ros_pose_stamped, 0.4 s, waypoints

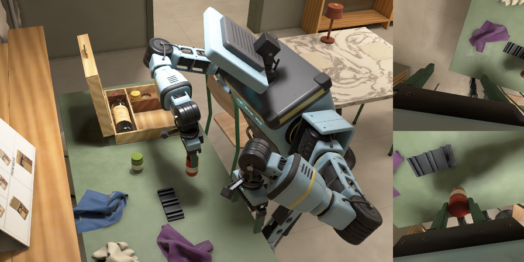R 376 -14 141, -10 3 -99, -14 -99 -1, 44. L 401 381 283, 0 0 -100, 0 -100 0, 110. Base. Camera 888 1020 1192, -35 -70 -62, -90 43 3
right_pose: {position: {x: 0.3761, y: -0.0143, z: 0.1412}, orientation: {x: -0.996, y: 0.070, z: 0.051, w: 0.011}}
right_gripper: {position: 0.0439}
left_pose: {position: {x: 0.4006, y: 0.3808, z: 0.2835}, orientation: {x: 1.000, y: 0.000, z: 0.001, w: 0.002}}
left_gripper: {position: 0.1100}
base: {forward: 0.0000, left: 0.0000, turn_left: 0.000}

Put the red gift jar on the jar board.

right_pose: {position: {x: 0.4046, y: -0.1569, z: 0.1676}, orientation: {x: -0.996, y: 0.070, z: 0.047, w: 0.009}}
right_gripper: {position: 0.0340}
left_pose: {position: {x: 0.4003, y: 0.3811, z: 0.2838}, orientation: {x: 1.000, y: 0.000, z: 0.001, w: 0.001}}
base: {forward: 0.0001, left: 0.0000, turn_left: 0.000}
